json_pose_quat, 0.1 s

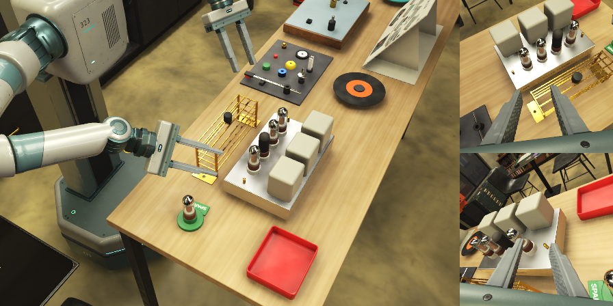R 639 -231 159, 76 46 -45, 7 -76 -65, 44. L 570 75 233, 53 -26 -81, -44 -90 0, 48. Base. Camera 1019 -884 1048, -30 59 -75, 89 46 0
{"right": {"position": [0.639, -0.231, 0.159], "rotation": [0.330, -0.844, 0.116, -0.407], "gripper": 0.044}, "left": {"position": [0.570, 0.075, 0.233], "rotation": [0.070, 0.926, -0.216, 0.302], "gripper": 0.048}, "base": [0.000, 0.000, 0.000]}

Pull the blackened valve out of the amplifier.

{"right": {"position": [0.648, -0.165, 0.163], "rotation": [0.304, -0.872, 0.066, -0.378]}, "left": {"position": [0.569, 0.075, 0.233]}, "base": [0.000, 0.000, -0.001]}
